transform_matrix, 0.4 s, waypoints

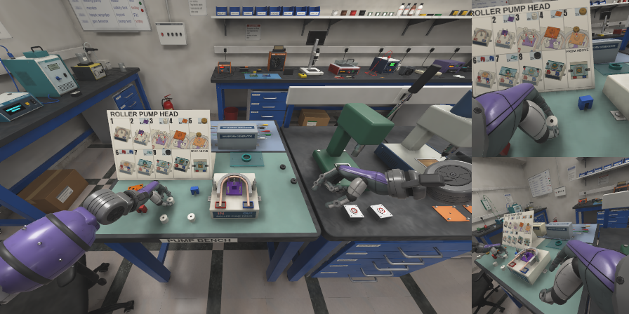R 387 -237 184, -19 68 -71, 96 27 0, 25, tips 15 19 125, 15 75 126, 7 44 74, -10 41 65. L 480 256 23, 13 -45 -88, -96 -27 0, 8, tips 15 -30 124, 16 -63 125, 6 -44 72, -10 -40 63. Base. Head 0 41. Camera 134 0 546, 75 0 -66, 0 -100 0
right matrix: -0.188 0.964 -0.190 0.387 0.682 0.267 0.681 -0.237 0.707 -0.002 -0.707 0.184; gripper: 0.025; thumb: 0.015 0.019 0.125; index: 0.015 0.075 0.126; middle: 0.007 0.044 0.074; ring: -0.010 0.041 0.065
left matrix: 0.236 -0.963 0.126 0.480 -0.851 -0.268 -0.452 0.256 0.469 0.000 -0.883 0.023; gripper: 0.008; thumb: 0.015 -0.030 0.124; index: 0.016 -0.063 0.125; middle: 0.006 -0.044 0.072; ring: -0.010 -0.040 0.063
base: 0.000 0.000 0.000
head: 0.001 0.722

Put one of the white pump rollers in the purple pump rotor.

right middle: 0.006 0.043 0.074
left matrix: 0.207 -0.972 0.110 0.481 -0.859 -0.234 -0.456 0.249 0.469 0.000 -0.883 0.053; gripper: 0.000; thumb: 0.016 -0.041 0.121; index: 0.017 -0.052 0.122; middle: 0.006 -0.044 0.068; ring: -0.010 -0.040 0.059
